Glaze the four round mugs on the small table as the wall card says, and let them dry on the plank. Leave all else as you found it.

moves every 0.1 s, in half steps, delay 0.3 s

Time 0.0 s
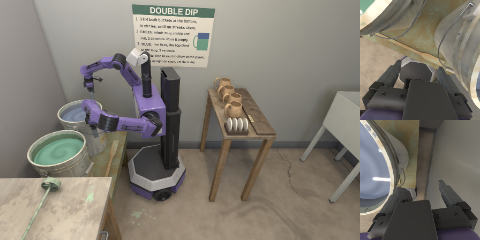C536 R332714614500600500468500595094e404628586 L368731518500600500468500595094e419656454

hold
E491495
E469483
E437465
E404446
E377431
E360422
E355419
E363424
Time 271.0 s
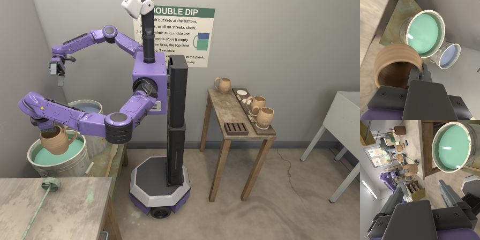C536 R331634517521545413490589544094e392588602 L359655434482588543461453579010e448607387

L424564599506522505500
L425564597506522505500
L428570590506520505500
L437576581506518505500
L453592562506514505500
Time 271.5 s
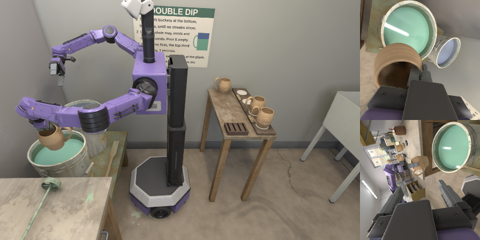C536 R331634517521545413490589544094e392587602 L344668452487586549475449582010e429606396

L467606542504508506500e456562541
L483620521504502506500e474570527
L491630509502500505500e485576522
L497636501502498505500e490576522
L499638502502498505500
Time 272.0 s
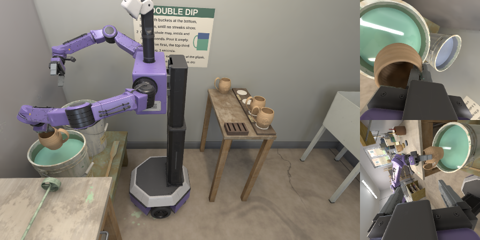C536 R330634517521545413490589544094e392588602 L332686468491583555487444582010e412615408

L500636500501498507500
L500632500499498506500
L502622496491498505500
L503612495483496503500
L503596493471498501500
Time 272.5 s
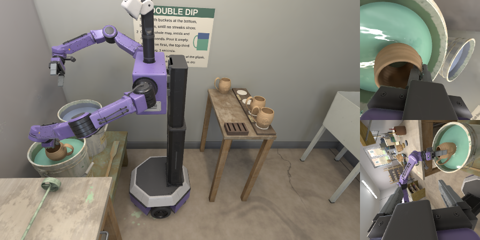C536 R331634517521545413490589544094e392588602 L331714469487581557490442581010e409631414

L502582492462498501500
L503568490457498502500
L503558490459498502500e473496547
L502544492469500500500
L501532494478500500500
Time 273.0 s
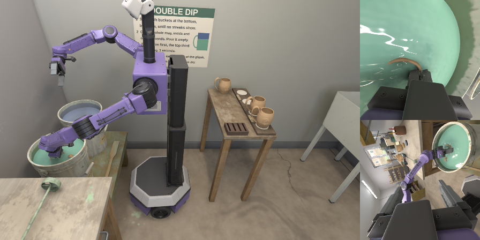C536 R331634517521545413490589544094e392588602 L330737468483590541490457590011e404638425

hold
hold
hold
hold
hold
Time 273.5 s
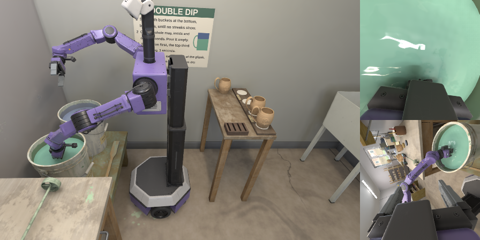C536 R331634517521545413490589544094e392588602 L330744467482596523490475596011e401638431

hold
hold
hold
hold
hold
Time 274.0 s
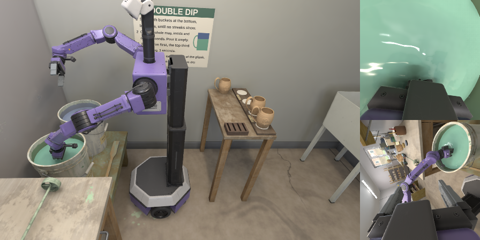C536 R331634517521545413490589544094e392588602 L331744467482596523490475596011e401638431

hold
hold
hold
hold
hold
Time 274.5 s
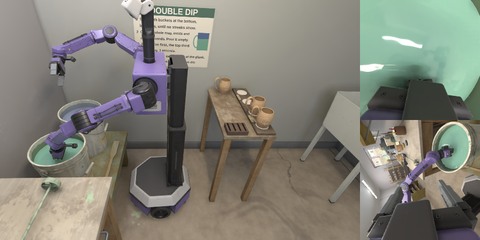C536 R331634517521545413490589544094e392588602 L330744467482596523490475596011e401638431

hold
hold
hold
hold
hold
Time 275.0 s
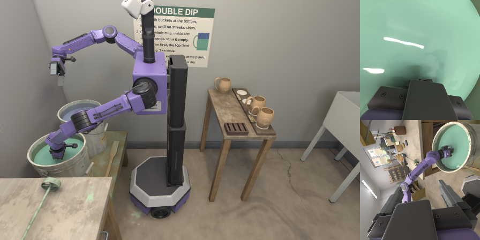C536 R331634517521545413490589544094e392588602 L330744467482596523490475596011e401638431

hold
hold
hold
hold
hold
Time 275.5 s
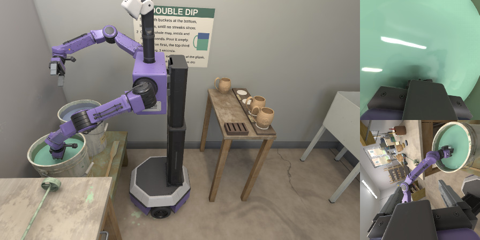C536 R331634517521545413490589544094e392588602 L330744467482596523490475596011e401638431

hold
hold
hold
hold
hold
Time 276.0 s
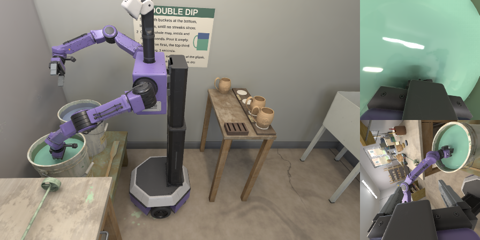C536 R331634517521545413490589544094e392588602 L330744467482596523490475596011e401638431

hold
hold
hold
L503490504513500500500
L501480507528502498500
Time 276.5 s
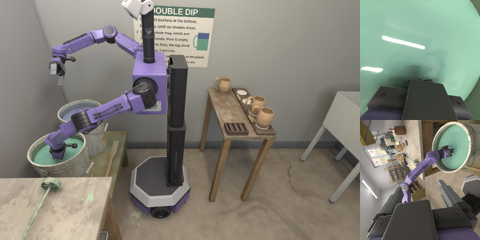C536 R331634517521545413490589544094e392588602 L330744467482596523490475596011e401638431

L502472510539502497500
L500470509543502498500
L499466506543500498500
L499464506543500498500
L499456506543502498500
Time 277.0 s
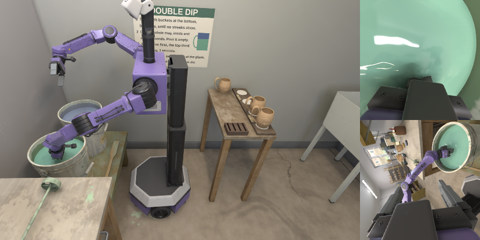C536 R331634517521545413490589544094e392588602 L331742468483592535491463592011e404641427

L498452508543502498500
L499444506544502501500
L499438506542502500500
L499436506542504500500
L499436506539504501500
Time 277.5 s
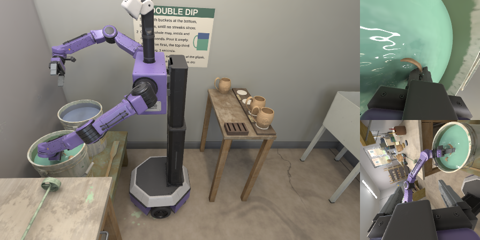C536 R331634517521545413490589544094e392588602 L331734470485576563491435575011e409647422

L499442506537502502500
L500444504533502505500
L499448502530500503500
L499450502527500504500
L498450504525500503500
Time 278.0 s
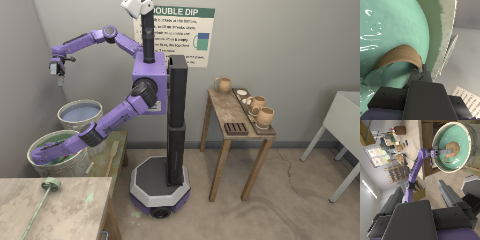C536 R330634517521545413490589544094e392588602 L331720471486551585492414550011e412651422

L500452504524500505500
L500450504526500506500
L500450504526500506500
L499450506527500504500
R502496501502500501500 L500454509527500504500
